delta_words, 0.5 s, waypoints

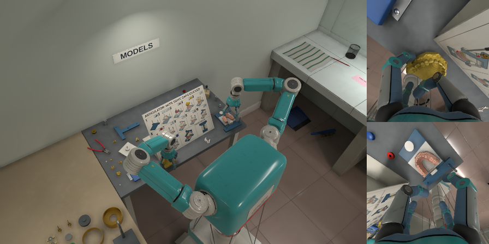R 311 1342 1216, -4 100 -4, 52 -1 -85, 38, tips 0 -6 114, 44 0 123, 0 45 123, -44 0 123. L -64 1446 920, 0 100 0, -58 0 82, 20, tips 0 -23 85, 40 0 124, 0 -56 123, -40 0 124. Base. Camera 1474, 1 77 64, 100 -2 0

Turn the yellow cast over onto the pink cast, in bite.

R left 62 up 54 near 37 tipnear 17 cw 12 tipleft 19 open 56t500453509i510500500m500509500r490500500 L right 22 up 73 away 26 tipaway 7 tipright 10 close 1t500500500i489500498m500500500r511500498 B500500500
